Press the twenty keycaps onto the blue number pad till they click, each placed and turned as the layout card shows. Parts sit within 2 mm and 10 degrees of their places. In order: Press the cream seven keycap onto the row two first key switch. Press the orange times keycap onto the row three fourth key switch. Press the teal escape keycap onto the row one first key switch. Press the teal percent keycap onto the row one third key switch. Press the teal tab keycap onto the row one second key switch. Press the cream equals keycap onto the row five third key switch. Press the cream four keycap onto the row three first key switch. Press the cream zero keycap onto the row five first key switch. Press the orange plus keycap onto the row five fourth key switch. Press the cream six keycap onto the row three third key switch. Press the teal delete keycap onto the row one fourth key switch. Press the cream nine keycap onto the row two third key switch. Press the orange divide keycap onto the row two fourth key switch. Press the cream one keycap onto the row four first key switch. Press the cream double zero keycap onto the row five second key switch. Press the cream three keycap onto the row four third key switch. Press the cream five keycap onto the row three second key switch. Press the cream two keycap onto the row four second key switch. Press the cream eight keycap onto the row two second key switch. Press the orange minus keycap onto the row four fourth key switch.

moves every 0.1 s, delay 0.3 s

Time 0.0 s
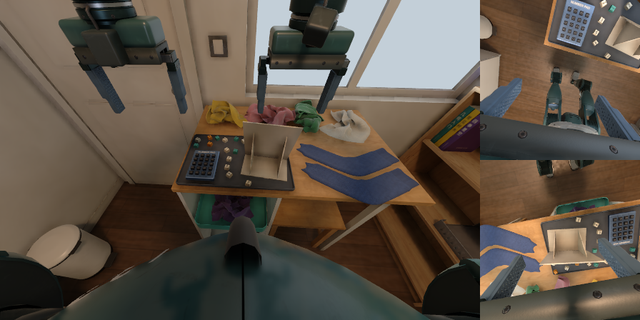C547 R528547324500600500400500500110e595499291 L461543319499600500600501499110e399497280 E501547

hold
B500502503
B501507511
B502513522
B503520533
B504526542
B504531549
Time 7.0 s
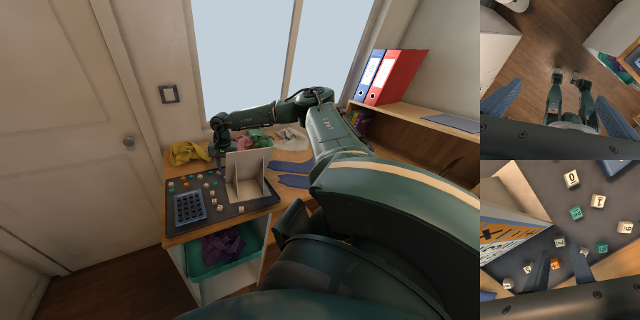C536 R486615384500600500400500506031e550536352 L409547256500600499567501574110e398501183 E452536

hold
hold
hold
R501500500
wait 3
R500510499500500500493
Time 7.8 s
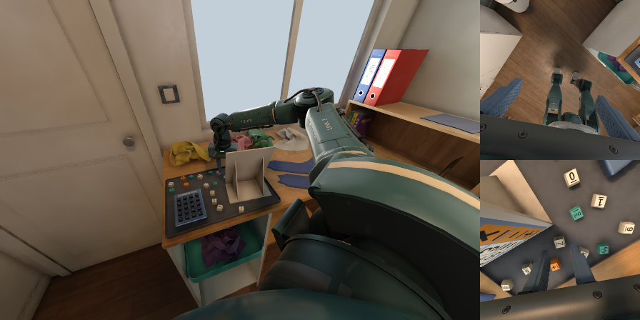C536 R486615384500600500400500505031e550536352 L409546256500600499567501574110e398501183 E452536

R500520499
R500523499
R499518500
R500511500
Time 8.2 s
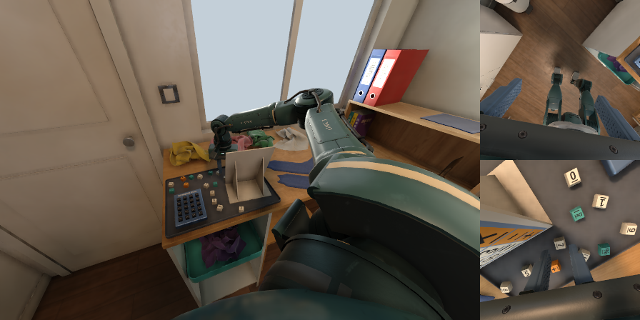C536 R487619384500600500400500506024e550538352 L409546256500600499567501574110e398501183 E452536

hold
R500501500
R500500500500500500492
hold
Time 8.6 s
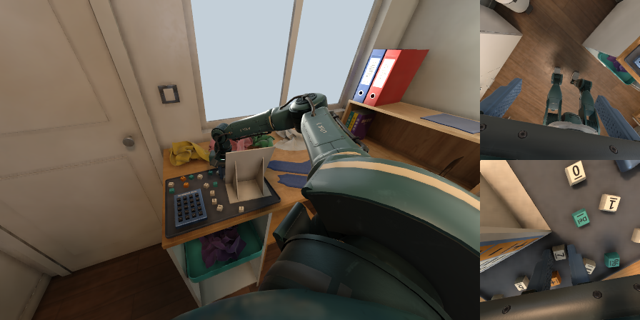C536 R486625384500600500400500505024e548540353 L409546256500600499567501574110e398501183 E452536

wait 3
R500500500500500500497
hold
hold
R500487500
R499474499500501500500
R493469496500506500500
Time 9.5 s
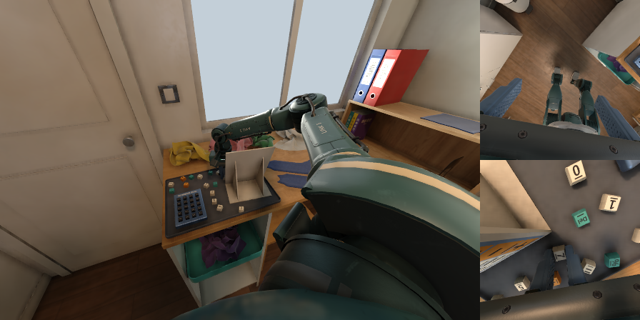C536 R486625384500600500400500505018e548540353 L409547256500600499567501574110e398501183 E452536

R485472492501514500500
R470481483502529500500e480486501
R457491475502543499500e465486501
R452497468502549498500e457489500
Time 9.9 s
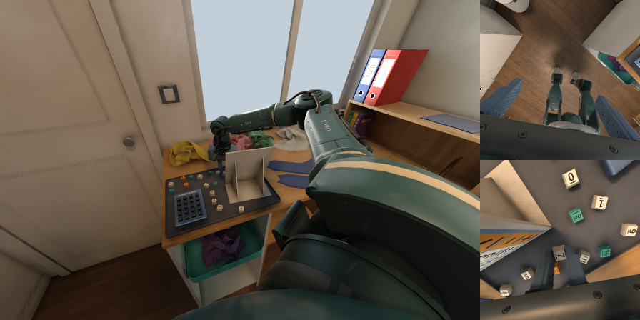C536 R484614383500600500401500512018e549536352 L409546256500600499567501574110e398501183 E452536

R454499463502548499500e457492498
R460500456502541500500e462492496
R465500450500532501500e466491494
R468501450499522502500e472494494
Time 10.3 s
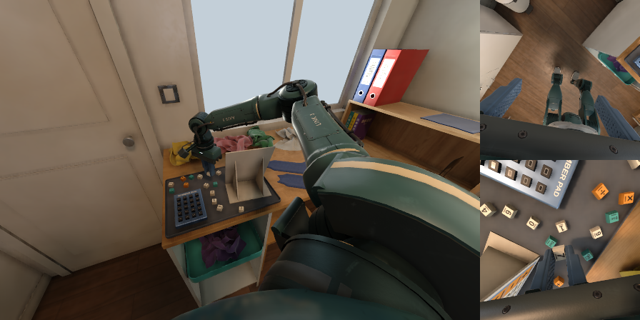C536 R465611369503600503431500573018e533531352 L409547256500600499567501574110e398501183 E452536

R472503456498513503500
R481507469498507503500
R489509482499504503500
R495508493
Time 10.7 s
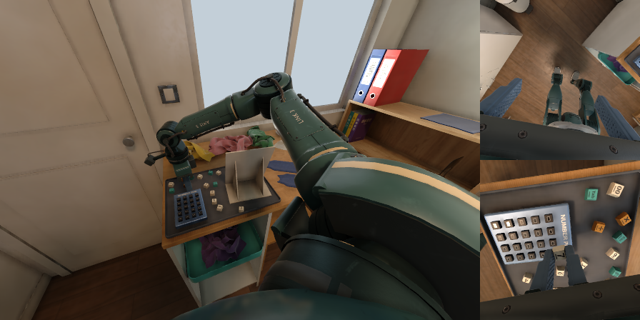C536 R451611349502600501460500592018e520528350 L409547256500600499567501574110e398501183 E452536

R498505498
hold
hold
hold
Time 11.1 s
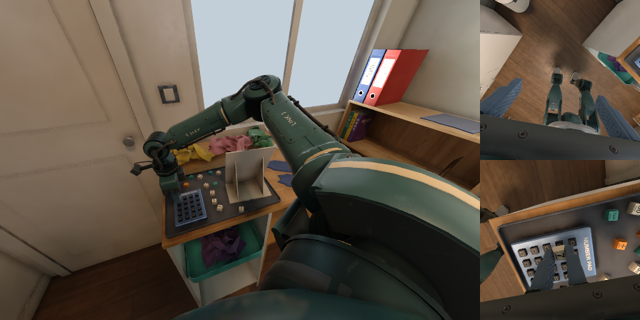C536 R448614344500600500464500593018e517530349 L409546256500600499567501574110e398501183 E452536

R501504501
R501507500
R501507500
R500506500
R500505500
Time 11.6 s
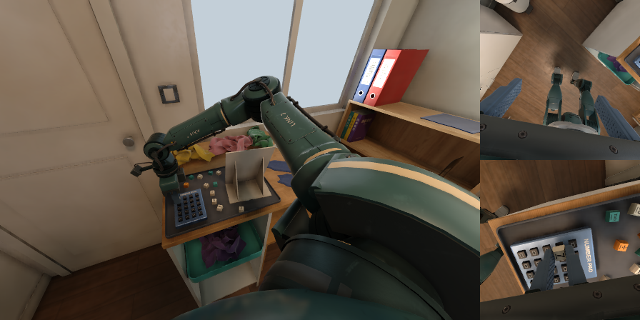C536 R448616344500600500463500593018e517531349 L409546256500600499567501574110e398501183 E452536

R500504500500500500492
R500504500
R500504500
R500505500
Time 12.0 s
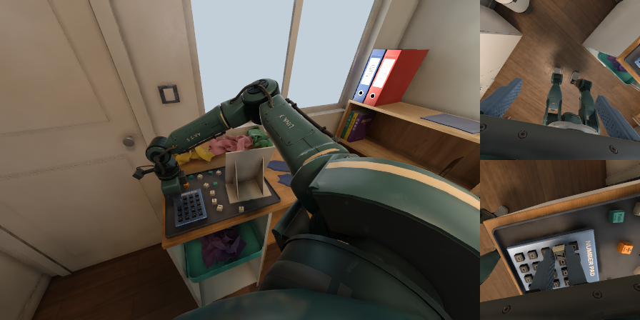C536 R449618344500600500463500593018e517532349 L409546256500600499567501574110e398501183 E452536

R500504500
R501504500
hold
hold
